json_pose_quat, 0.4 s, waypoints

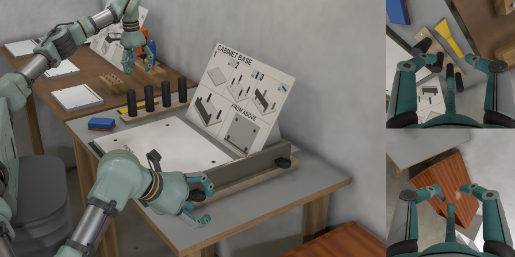R 504 -359 207, 71 28 -64, 62 -69 38, 46, tips 0 -31 147, 26 16 146, -26 15 146. L 526 581 171, 4 0 -100, -17 98 0, 62, tips 0 40 147, 33 -19 147, -34 -19 147. Base. Camera 270 -1214 858, 22 86 -47, 96 -27 -3
{"right": {"position": [0.504, -0.359, 0.207], "rotation": [0.029, 0.816, 0.395, 0.421], "gripper": 0.046, "thumb": [0.000, -0.031, 0.147], "index": [0.026, 0.016, 0.146], "middle": [-0.026, 0.015, 0.146]}, "left": {"position": [0.526, 0.581, 0.171], "rotation": [0.018, -0.087, 0.996, 0.000], "gripper": 0.062, "thumb": [0.000, 0.040, 0.147], "index": [0.033, -0.019, 0.147], "middle": [-0.034, -0.019, 0.147]}, "base": [0.000, 0.000, 0.000]}

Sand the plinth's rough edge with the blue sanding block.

{"right": {"position": [0.503, -0.358, 0.207], "rotation": [0.030, 0.816, 0.395, 0.421], "middle": [-0.027, 0.016, 0.146]}, "left": {"position": [0.492, 0.558, 0.176], "rotation": [0.092, 0.145, 0.985, -0.023], "gripper": 0.074, "thumb": [0.000, 0.045, 0.146], "index": [0.039, -0.023, 0.147], "middle": [-0.039, -0.022, 0.147]}}
